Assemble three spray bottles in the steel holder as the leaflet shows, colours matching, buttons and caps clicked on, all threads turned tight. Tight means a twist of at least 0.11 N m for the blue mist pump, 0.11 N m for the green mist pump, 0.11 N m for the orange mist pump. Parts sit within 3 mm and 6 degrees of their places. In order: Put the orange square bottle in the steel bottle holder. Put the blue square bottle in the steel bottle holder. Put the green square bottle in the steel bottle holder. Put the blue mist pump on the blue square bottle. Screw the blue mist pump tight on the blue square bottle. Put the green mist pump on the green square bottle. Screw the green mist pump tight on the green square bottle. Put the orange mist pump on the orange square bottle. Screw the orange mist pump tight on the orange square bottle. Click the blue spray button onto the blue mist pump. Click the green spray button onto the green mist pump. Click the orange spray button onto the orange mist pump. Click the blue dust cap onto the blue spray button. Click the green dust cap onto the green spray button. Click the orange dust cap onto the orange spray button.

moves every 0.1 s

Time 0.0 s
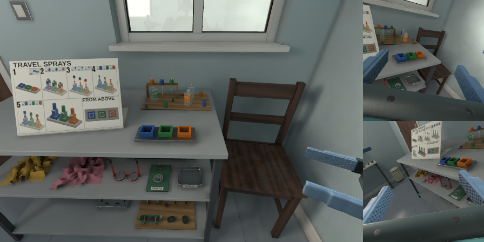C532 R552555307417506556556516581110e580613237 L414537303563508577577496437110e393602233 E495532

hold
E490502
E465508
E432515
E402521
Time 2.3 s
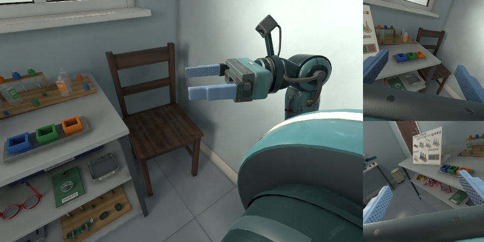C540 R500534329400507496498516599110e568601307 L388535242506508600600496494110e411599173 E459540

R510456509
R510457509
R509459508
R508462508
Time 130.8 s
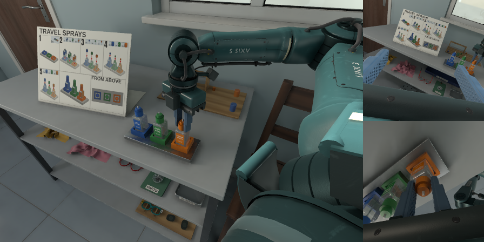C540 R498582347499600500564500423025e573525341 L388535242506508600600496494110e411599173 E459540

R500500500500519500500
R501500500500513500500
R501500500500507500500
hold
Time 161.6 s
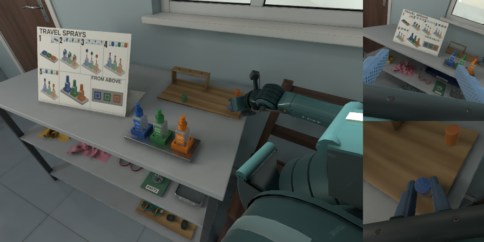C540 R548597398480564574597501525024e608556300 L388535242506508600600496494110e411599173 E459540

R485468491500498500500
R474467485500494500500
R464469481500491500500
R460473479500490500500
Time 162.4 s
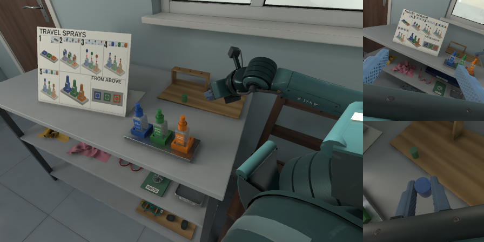C540 R519575382463564567588501547024e605550309 L388535242506508600600496494110e411599173 E459540

R454484474499489501500
R454485474499489501500
R454485474500488500500
R454486474500488500500
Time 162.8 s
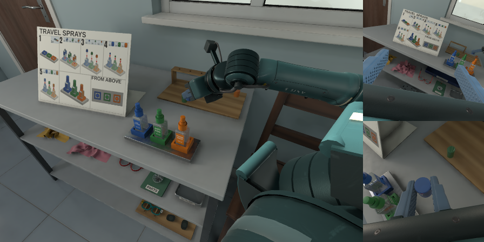C540 R500569371452564560579501561024e599543320 L388535242506508600600496494110e411599173 E459540

R453485475500488500500
R454486475500489500500
R458489477500491500500
R463492481500494501500e469475522
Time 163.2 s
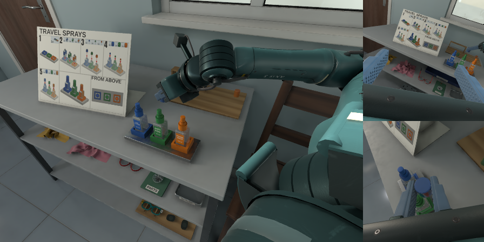C540 R481563361444564552569501572024e587533333 L388535242506508600600496494110e411599173 E459540

R470496487500497501500
R477499492
R487502495
R495500498500499500500
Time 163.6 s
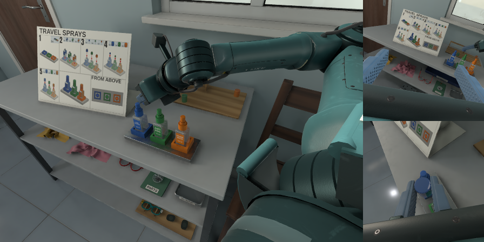C540 R471562356442564551567501574024e577526339 L388535242506508600600496494110e411599173 E459540

hold
hold
R492503508
R485505515
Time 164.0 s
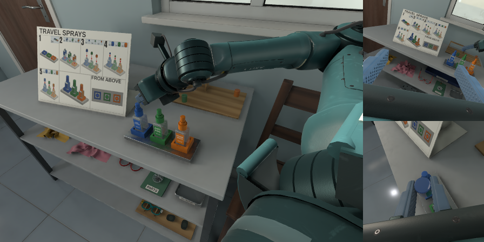C540 R470562357442564550566501575024e576526339 L387535242506508600600496494110e411599173 E459540

R482507517
R484508514
R489509510
R494510506
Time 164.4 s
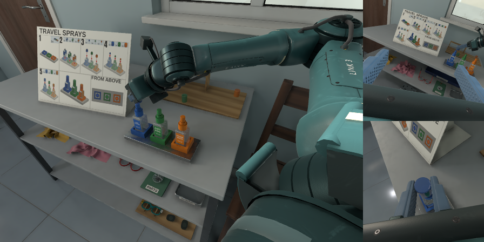C540 R464565363442564550566501575024e570524343 L388535242506508600600496494110e411599173 E459540

R497511503
R499513501
R500513500
R501512499
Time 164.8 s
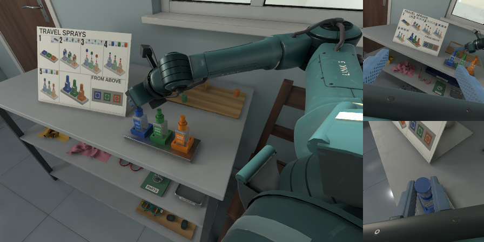C540 R463571364442564550566501575024e568526343 L388535242506508600600496494110e411599173 E459540

R500511499
R500511500
R500511500e498501501
R501511500e498501501
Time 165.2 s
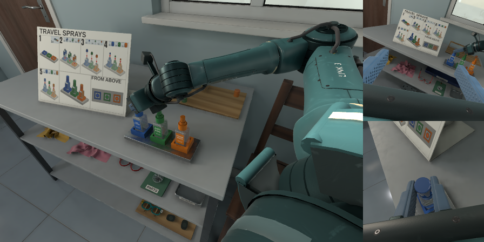C539 R462574364442563551566501575024e568527344 L387535242506507600600496494110e411599173 E459540

R501506500e498499500
R501501500
R500500500
hold
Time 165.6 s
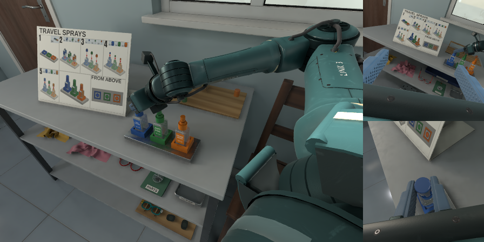C540 R463574364442564551566501575024e568526344 L388535242506508600600496494110e411599173 E459540

hold
hold
R500500500500500500520
hold
hold
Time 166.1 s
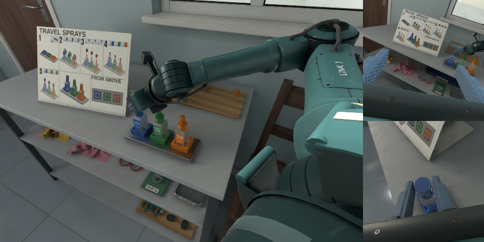C540 R463574364442564551566501575030e568526344 L387535242506508600600496494110e411599173 E459540

hold
hold
hold
R503495498
R509487495
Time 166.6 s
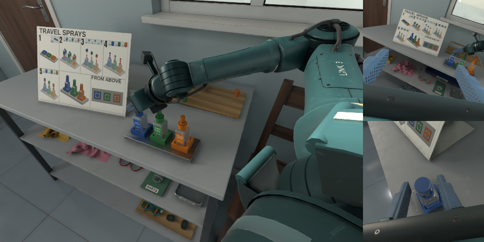C540 R463573364442564551566501575044e569526343 L388535242506508600600496494110e411599173 E459540

R519483498500502500500
R529485508500504500500
R534494521499507500500
R535504531499510500500
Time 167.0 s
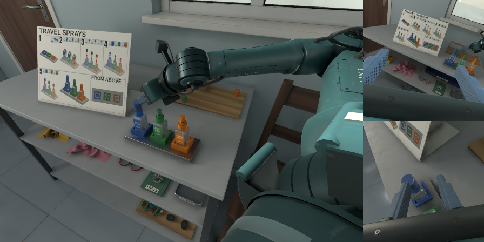C540 R472568365444564553569501572044e579529338 L388535242506508600600496494110e411599173 E459540

R533512537500511499500
R530516539500511499500
R528517540500511500500
R527518539500511500500
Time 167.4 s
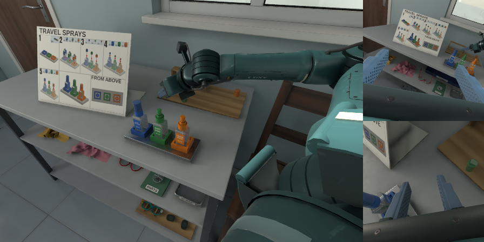C540 R487574383454565561581502559044e585534334 L387535242506508600600496494110e411599173 E459540

R527519539501512500500
R526520539501512500500e500501499
R524519537501510500500e498499501
R520517533501508501500e497499502
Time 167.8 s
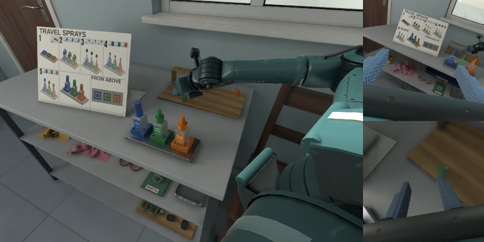C540 R498582399465564568589501545044e586535334 L387535242506508600600496494110e411599173 E459540

R515516526501505501500
R510515520
R506511513500501500500
hold
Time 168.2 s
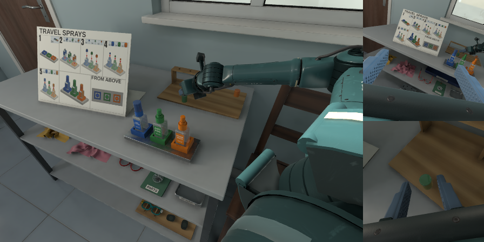C540 R502588408467563570591502541044e584535335 L388535242506508600600496494110e411599173 E459540

R500500501
hold
hold
R497510505
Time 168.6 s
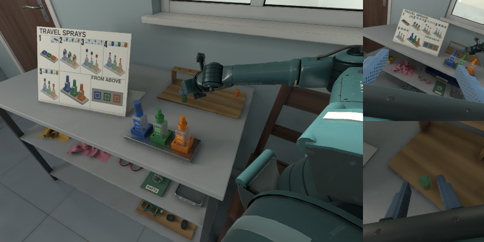C540 R502588408467563570591502541044e584535335 L388535242506508600600496494110e411599173 E459540

R495519510500500499500
R495522511
R495518510
R496514507
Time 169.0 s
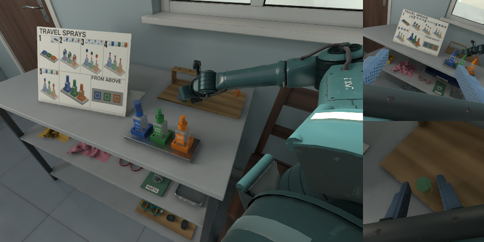C540 R500597413468564570591501541044e579535339 L388535242506508600600496494110e411599173 E459540

R497510505
R499505503
hold
hold
hold
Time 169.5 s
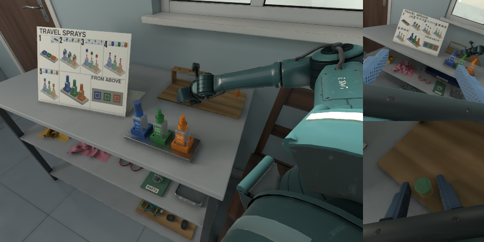C540 R500599414468564570591501541044e577535340 L388535242506508600600496494110e411599173 E459540

R500500500500500500460
R500500500500500500460
R500500500500500500460
hold
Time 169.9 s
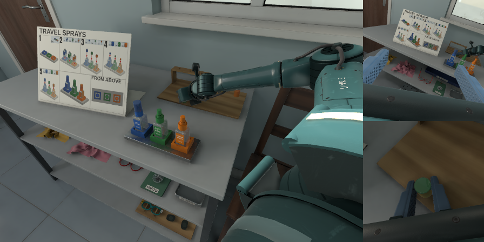C540 R500599414468564570591501541024e577535340 L388535242506508600600496494110e411599173 E459540

hold
hold
R501494496
R502485490500499500500
R501477481500496500500
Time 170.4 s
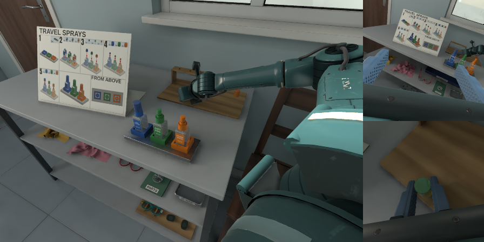C540 R500596412468564570591501541024e579535339 L388535242506508600600496494110e411599173 E459540

R497474472500491500500
R493474467500486500500
R491475466500483500500
R489477467500482500500
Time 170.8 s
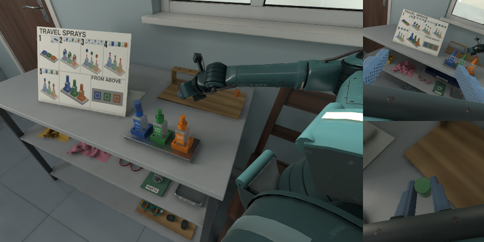C540 R498585399456564563582500557024e588537332 L388535242506508600600496494110e411599173 E459540

R488478466500482501500
R488479465499482500500
R489479465499482500500
R488480465500482500500
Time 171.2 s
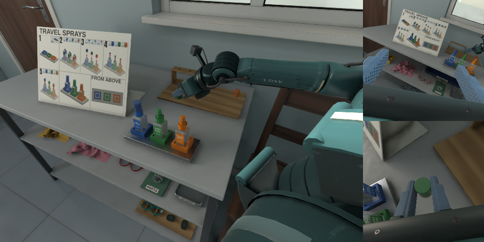C540 R493576385441564550565501576024e594539326 L388535242506508600600496494110e411599173 E459540

R488481465500482500500
R488481464500482500500
R488481464500482500500
R489482464500483500500
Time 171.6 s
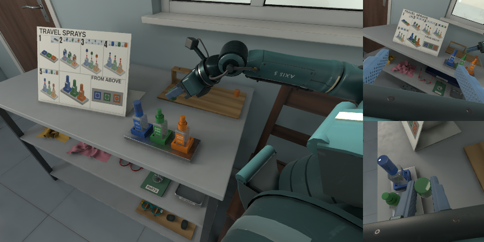C540 R488568370430563534544500590024e596540324 L388535242506508600600496494110e411599173 E459540

R489482464499485500500
R489486468499489500500
R490492475500494500500
R494498484
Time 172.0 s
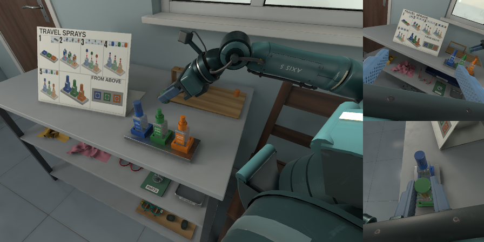C540 R484562357426563522529501596024e596539324 L388535242506508600600496494110e411599173 E459540

R497500492
hold
hold
hold
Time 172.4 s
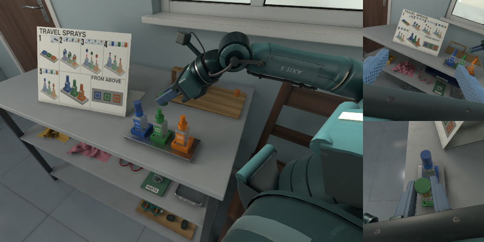C540 R483562355426563522529501596024e596539324 L388535242506508600600496494110e411599173 E459540

R494505502
R489511504
R490513503
R495512502
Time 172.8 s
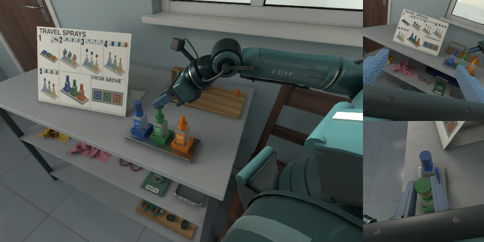C540 R480566356426564522528501596024e593538327 L388535242506508600600496494110e411599173 E459540

R498513500
R499514500
R500513500
R501511500
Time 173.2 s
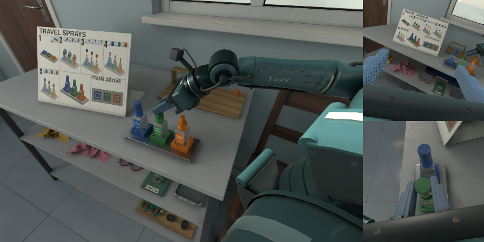C540 R479572356426563522529501596024e593538327 L388535242506508600600496494110e411599173 E459540

R501511500
R500511500
R500510500
R500511500
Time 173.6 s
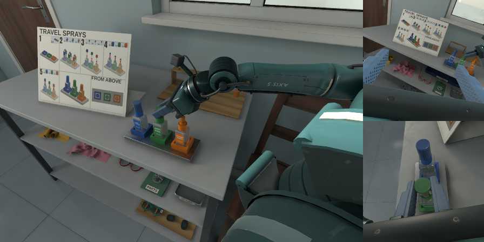C539 R479574356425562522529500596024e593539327 L387535242506507600600496494110e411599173 E459540

R500506500
R500501500
R500500500
R500500500
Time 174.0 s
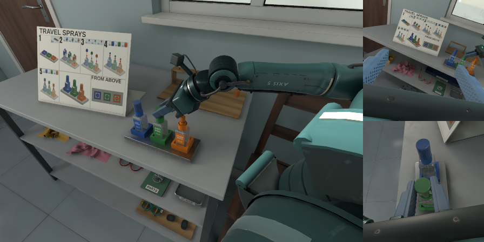C540 R479574356426563522529500596024e593538327 L388535242506508600600496494110e411599173 E459540

hold
hold
R500500500499500500521
hold
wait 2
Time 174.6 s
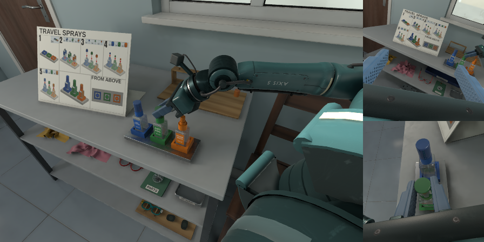C540 R479574356426563521529501596024e593538327 L388535242506508600600496494110e411599173 E459540

hold
hold
hold
hold
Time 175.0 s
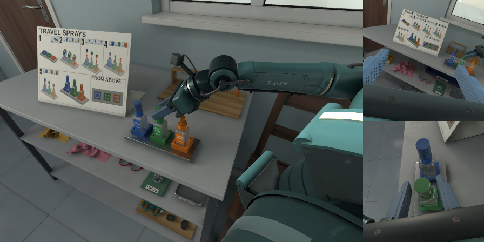C540 R479574356426564521529501596045e593538327 L388535242506508600600496494110e411599173 E459540

hold
hold
R505495501
R514488501
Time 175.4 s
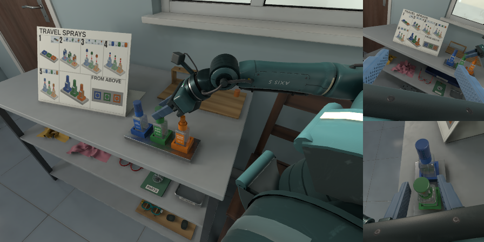C540 R481573356426564521529501596045e594539326 L388535242506508600600496494110e411599173 E459540

R526486507500503500500e516512479
R536492517499508498500e517516477
R541498526498513497500
R541504531497517496500
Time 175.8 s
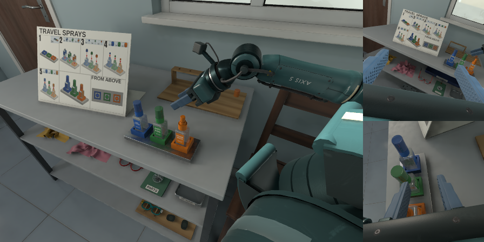C540 R496570364431566530541502591045e601544318 L388535242506508600600496494110e411599173 E459540

R539507532497520496500
R538508532498521496500
R538509532498521496500e505505491
R538510532499522497500e504506492
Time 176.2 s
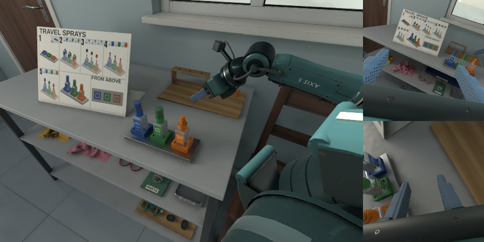C540 R512574377446571546567503575045e604546312 L387535242506508600600496494110e411599173 E459540

R537510532500522498500e502506494
R538510532500521499500
R538509533501521499500
R537510532501521499500
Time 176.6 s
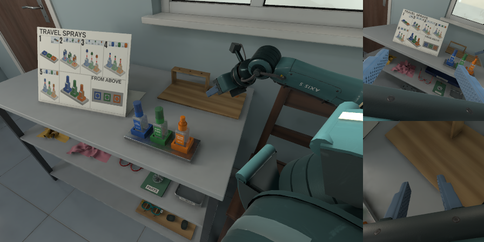C540 R528578391464571560586501551045e605548310 L388535242506508600600496494110e411600173 E459540

R537509531502522500500
R538509532503522501500e499500502
R538510532504521501500e498502503
R537510531505520501500e497500505
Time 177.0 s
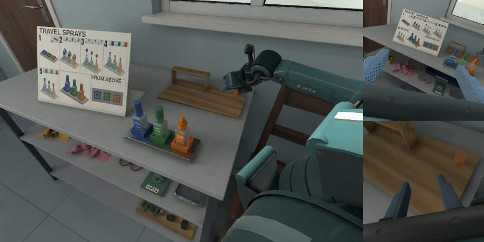C540 R542581402481569570597501526045e605547310 L388535242506508600600496494110e411599173 E459540

R536510531505519501500e496499507
R534511529504515501500
R528511526503510501500
R520512521
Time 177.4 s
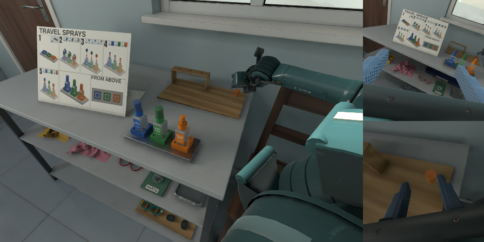C540 R557587416496565576600502503045e603546313 L387534242506508600600496494110e411599173 E459540

R512509514
R505504506
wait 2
R500500500
R500501501
